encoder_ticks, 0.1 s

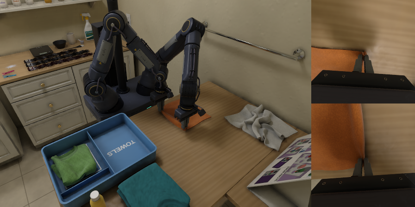R joints -72 44 -26 114 8 41 44, 281 69 25, 0 1 -100, -1 -100 -1, 6. L joints -8 42 16 98 -36 55 45, 465 79 25, 0 0 -100, -1 -100 0, 6. Torso joints 449. Base. Camera 966 -480 733, -64 48 -61, 60 80 0
1224,2550,1750,3348,2144,2509,2545,6,1957,2524,2225,3160,1633,2679,2557,6,449,0,0,2048

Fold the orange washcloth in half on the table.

1241,2515,1735,3399,2126,2488,2522,7,1918,2550,2226,3136,1637,2687,2589,8,449,0,0,2048
